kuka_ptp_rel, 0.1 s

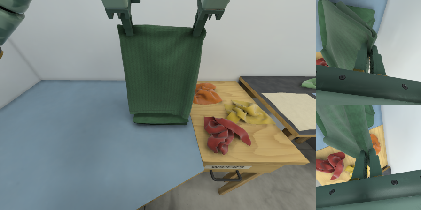R joints 146 24 -104 85 -110 100 -61, 581 -113 1224, 54 -2 -84, 84 -1 54, 7. L joints 121 17 -66 82 127 -137 21, 583 83 1224, 53 0 -85, 85 -1 53, 8. Torso joints 253. Base. Head 0 43. Camera 185 0 1293, 73 0 -68, 0 -100 0

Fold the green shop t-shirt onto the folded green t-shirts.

R: PTP_REL {A1 -1.22, A2 -0.25, A3 -0.21, A4 -0.73, A5 -1.46, A6 -2.12, A7 0.87}
R: GRIP(5.8)
L: PTP_REL {A1 -2.71, A2 -0.84, A3 2.49, A4 -0.56, A5 -4.79, A6 0.00, A7 -1.90}
L: GRIP(4.4)
SET_torso({t1 2.7})
